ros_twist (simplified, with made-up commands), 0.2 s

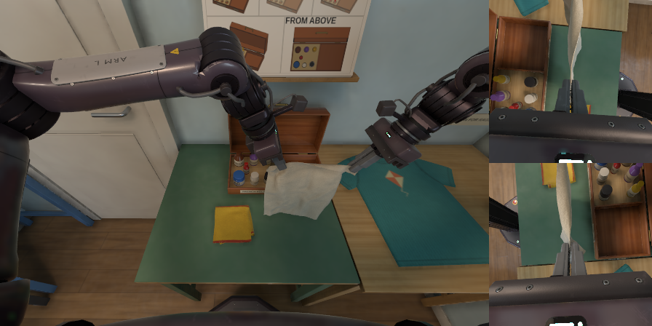R 446 -289 1070, 0 46 -89, 100 -1 0, 3. L 445 -96 1082, 0 -46 -89, -100 0 0, 2. Base. Head 0 48. Camera 134 -2 1434, 67 0 -75, 0 -100 0

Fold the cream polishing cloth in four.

right_twist: {linear: {x: 0.066, y: -0.001, z: 0.089}, angular: {x: 0.15, y: 0.01, z: 0.00}}
right_gripper: {position: 0.005}
left_twist: {linear: {x: 0.078, y: 0.002, z: 0.101}, angular: {x: -0.16, y: -0.01, z: -0.01}}
left_gripper: {position: 0.000}
cmd_vel: {linear: {x: 0.000, y: 0.000}, angular: {z: 0.00}}
head: {pan: 0.00, tilt: 0.00}
